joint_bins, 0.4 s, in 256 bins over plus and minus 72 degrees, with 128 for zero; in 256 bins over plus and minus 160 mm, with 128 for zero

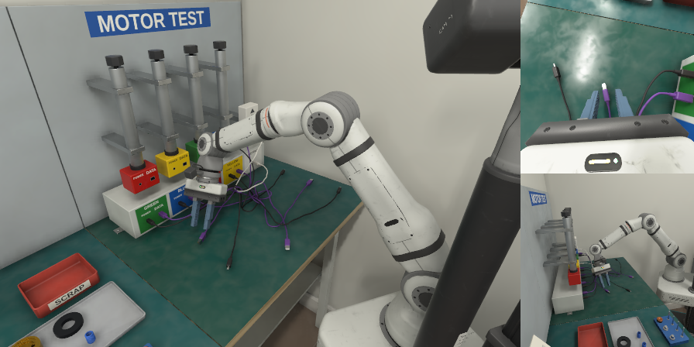R joints -37 37 83 29 71 -117, 461 433 53, -38 29 -88, 61 79 0, 30. Torso joints 329. Base. Camera -269 484 616, 83 -26 -49, -30 -95 0

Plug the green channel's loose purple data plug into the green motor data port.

130 135 125 133 135 112 69 128 128 128 128
